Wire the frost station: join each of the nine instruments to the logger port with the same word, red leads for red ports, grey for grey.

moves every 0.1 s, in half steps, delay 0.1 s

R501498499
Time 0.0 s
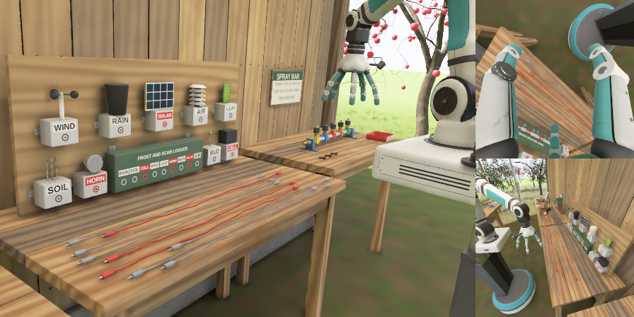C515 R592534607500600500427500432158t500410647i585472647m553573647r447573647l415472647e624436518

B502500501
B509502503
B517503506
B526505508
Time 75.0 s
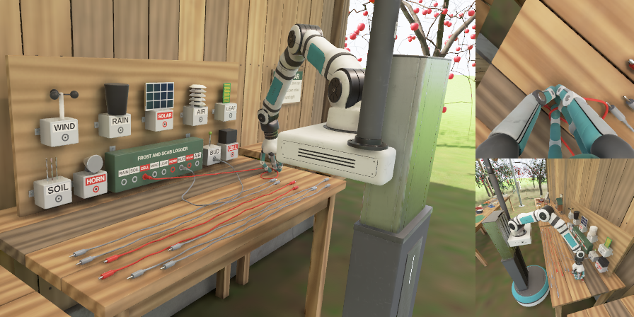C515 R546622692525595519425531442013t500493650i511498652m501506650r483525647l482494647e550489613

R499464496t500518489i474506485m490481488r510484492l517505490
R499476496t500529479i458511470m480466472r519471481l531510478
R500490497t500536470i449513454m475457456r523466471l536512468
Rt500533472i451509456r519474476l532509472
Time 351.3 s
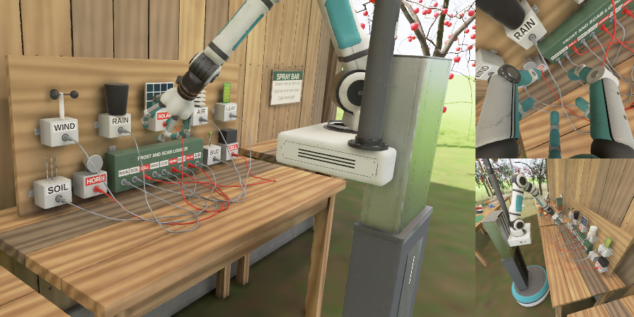C515 R438560565447574541558567454079t500452647i545485647m528538646r472539646l455486646e541440536

hold
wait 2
R503498503
hold
hold
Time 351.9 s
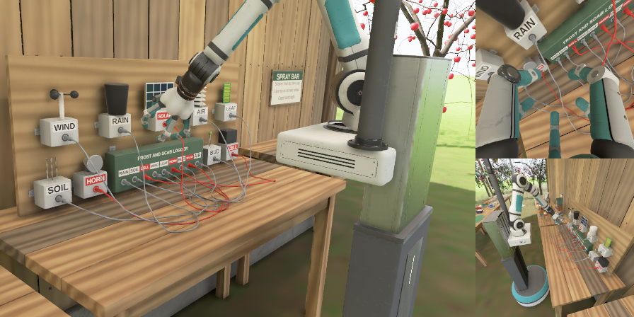C515 R438560565447574541558567454080t500452647i546485647m528539646r472539646l454485646e541440536

hold
hold
hold
hold
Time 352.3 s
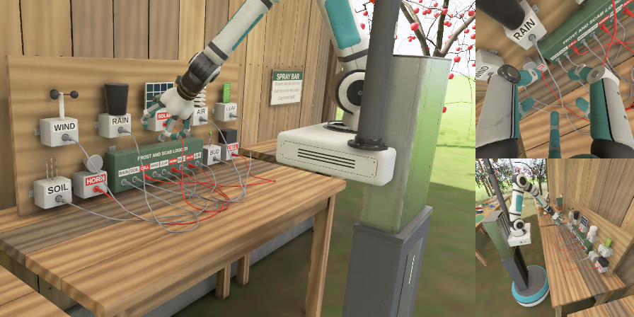C515 R437560565447574541558567454080t500452647i546485647m528539646r472539646l454485646e541440536

hold
hold
hold
hold
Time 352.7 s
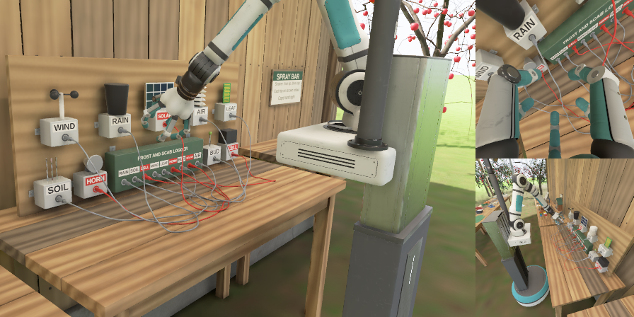C515 R437560565447574541558567454080t500452647i546485647m528539646r472539646l454485646e541440536

done
